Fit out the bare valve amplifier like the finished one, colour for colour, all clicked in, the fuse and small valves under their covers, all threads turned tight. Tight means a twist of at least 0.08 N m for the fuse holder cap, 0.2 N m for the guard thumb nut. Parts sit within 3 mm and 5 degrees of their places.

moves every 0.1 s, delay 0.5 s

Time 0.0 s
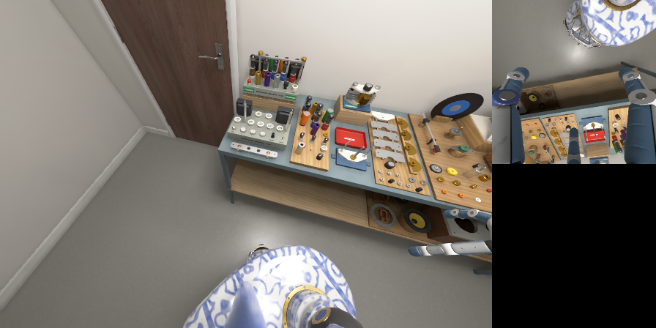C558 R609595256500600500444500583142t500418647i571541647m429541647e542528211 E558558

hold
E491498
E468494
E434488
E401481
E375476
E363474
E365475
E382478
E412483
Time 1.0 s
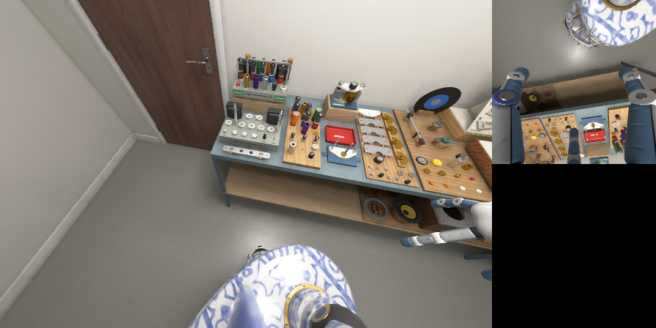C557 R606595267500600500436500577142t500418647i571541647m429541647e544528215 E552557

hold
hold
hold
hold
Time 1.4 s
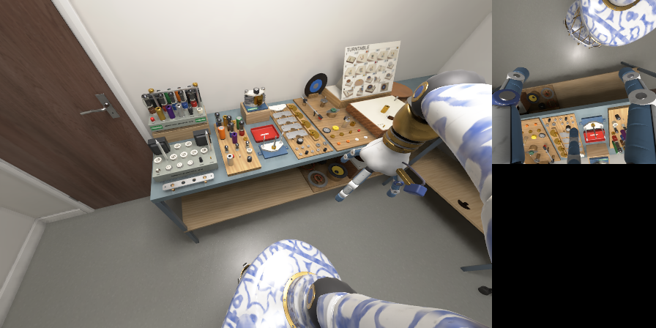C551 R566598318500600500403500526142t500418647i571541647m429541647e545531239 E517551

hold
hold
hold
R500499500
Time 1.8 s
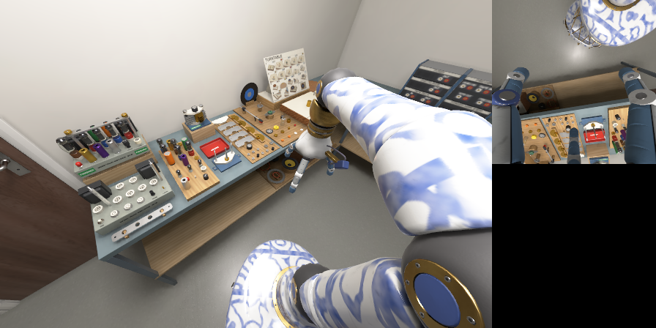C548 R543599329500600500400500503142t500418647i571541647m429541647e541532248 E504548

R500494500e500494500
R500485500e500485500
R500478500e500479500
R500474500e500478500
R500474500e500479500
R500477500e500479500
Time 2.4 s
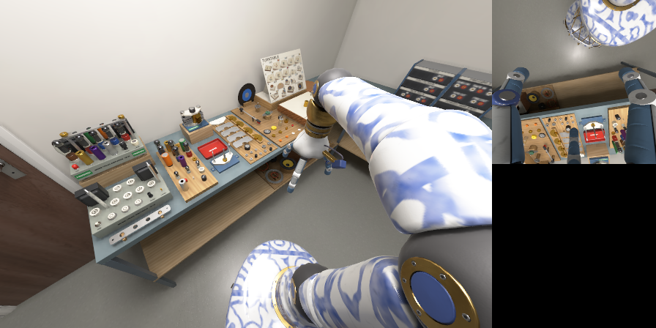C548 R543599329500600500400500503142t500418647i571541647m429541647e541532249 E503548

R500483500e500479500
R500490500e500483500
hold
hold
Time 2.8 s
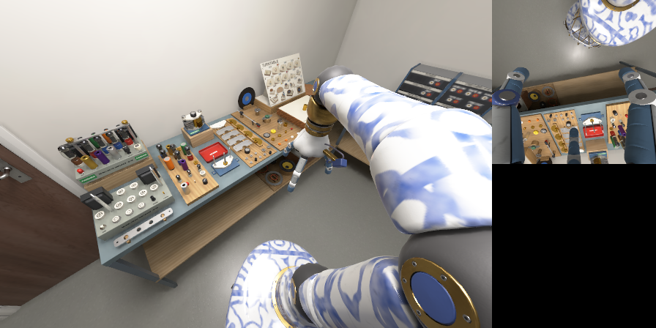C548 R543598329500600500400500503142t500418647i571541647m429541647e541533248 E503548

hold
hold
hold
B502501503
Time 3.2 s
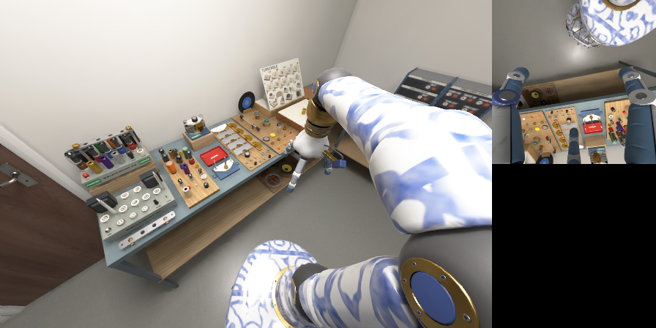C548 R543599329500600500400500503142t500418647i571541647m429541647e541532249 E503548

B507503512
B514506524
B521510537
B528513548
B533516558
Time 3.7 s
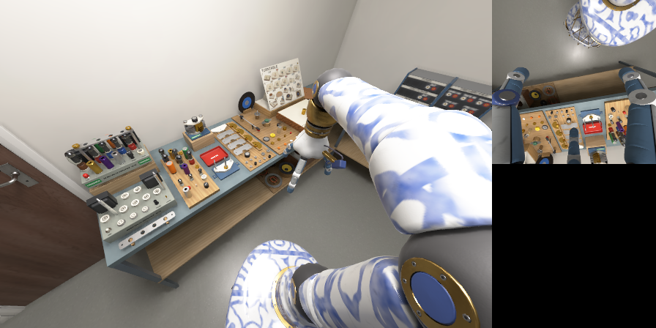C548 R543599330500600500400500503142t500418647i571541647m429541647e541532249 E503548

B537519566
B540521572
B543522577
B545523579
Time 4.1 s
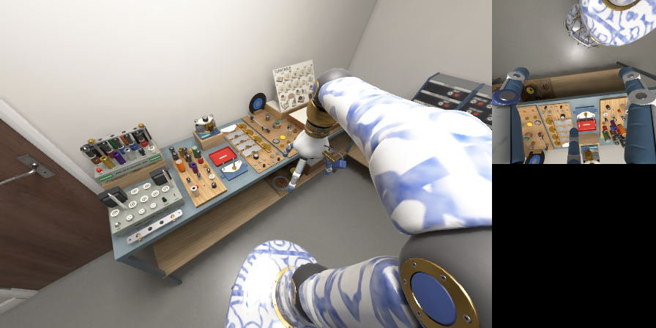C548 R542599330500600500400500503142t500418647i571541647m429541647e541532247 E503548

B545523580
B544523579
B542522575
B539520568
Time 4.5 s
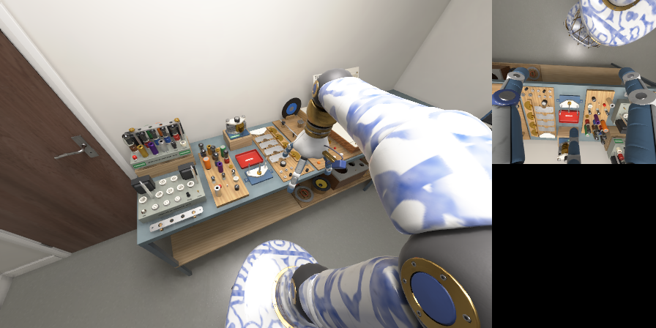C548 R543599329500600500400500503142t500418647i571541647m429541647e542532246 E503548

B535517561
B530514553
B524511543
B517508531
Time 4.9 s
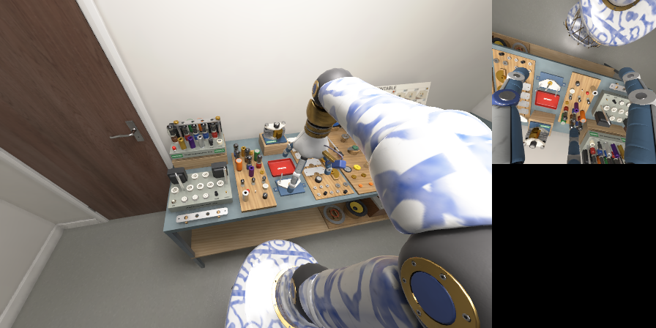C548 R543599329500600500400500503142t500418647i571541647m429541647e541532248 E503548

B510505519
hold
hold
hold
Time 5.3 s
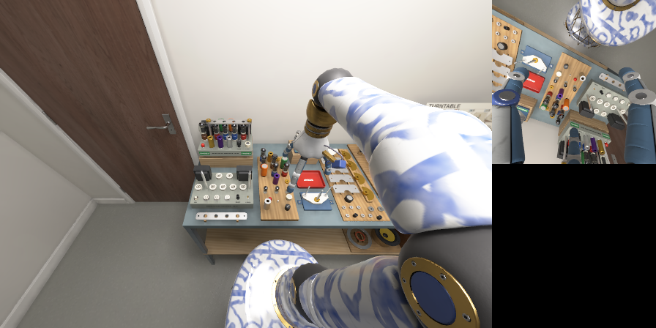C548 R543599329500600500400500503142t500418647i571541647m429541647e541532247 E503548

hold
hold
hold
R502500507498505500500t500501500i499500500m501500500
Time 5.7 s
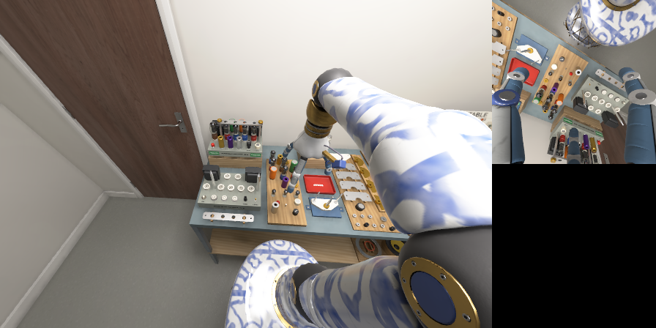C548 R543599329500600500400500503142t500418647i571541647m429541647e541532249 E503548

R504501514496510499500t500507500i494497500m506497500
R505502521495514499500t500512500i490494500m510494500
R506501524494516498500t500511500i490494500m510494500
R507501526493517498500t500503501i495497502m505497502
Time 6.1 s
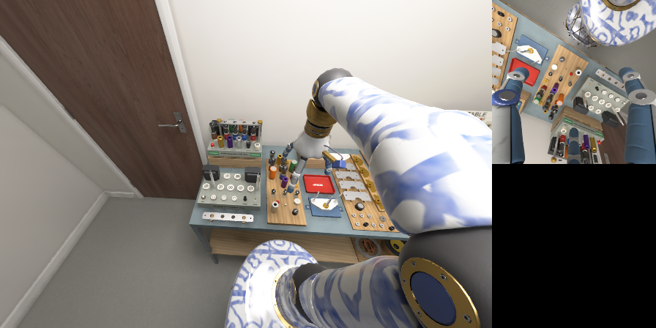C548 R543599329500600500400500503142t500418647i571541647m429541647e541532249 E503548

R507502527493517498500t500519502i474485502m526485502
R507502526494518499500t500498499i499499499m501499499
R506501524494517499500t500498499
R505501519495513499500t500500499i500500499m500500499
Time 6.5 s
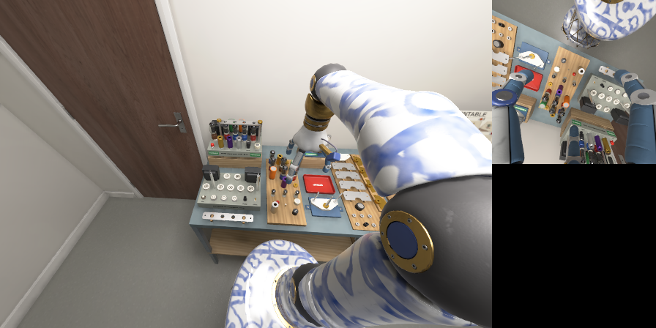C548 R544599336501600494402502518130t500427647i563537647m437537647e541531256 E503548

R504501514497509499500t500499499i506504498m494504498
R502500507499505499500i504502499m496502499
hold
R500500500
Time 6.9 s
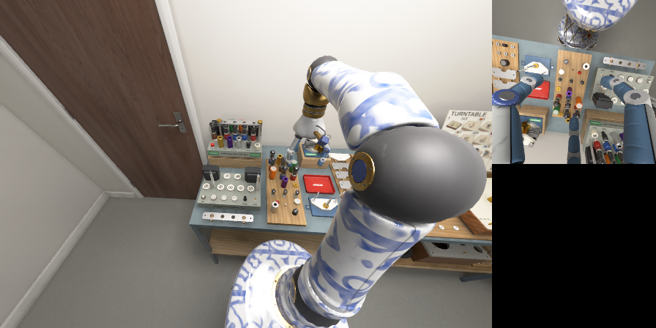C548 R547600347500599484410507542103t500436648i550529649m450529649e542533274 E503548

hold
hold
R502506500501502500500t500508500i495497500m505497500
R503513499501505500500t500514500i490494500m510494500
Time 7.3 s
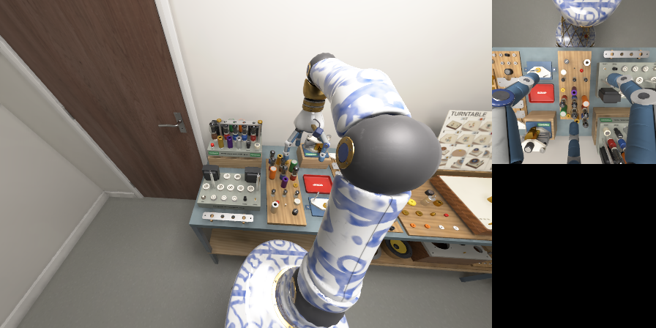C548 R548600351499598479415511552117t500433647i557533647m443533647e543536283 E503548

R504516499501506499500i489494500m511494500
R503516499502505499500i489494500m511494500
R503518499502506499500i489494500m511494500
R505522498502507499500t500502500i489494500m511494500
R506524498503508499500t500505500i489494500m511494500
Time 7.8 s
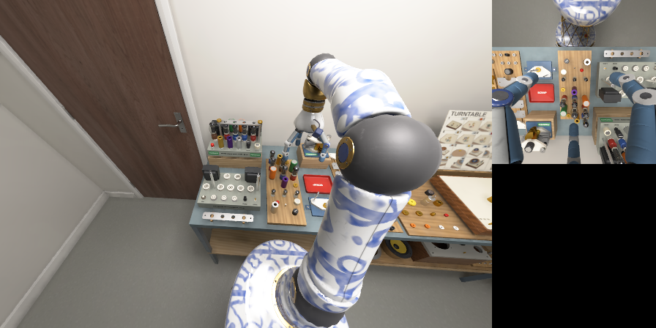C548 R548601352499598480416510553118t500433647i558533646m442533646e543536283 E503548

R505524498503508499500t500508500i490494500m510494500
R505524498503508499500t500509500i490494500m510494500
R506525499503508499500t500512500i490494500m510494500
R506525498503509499500t500512500i491495500m509495500
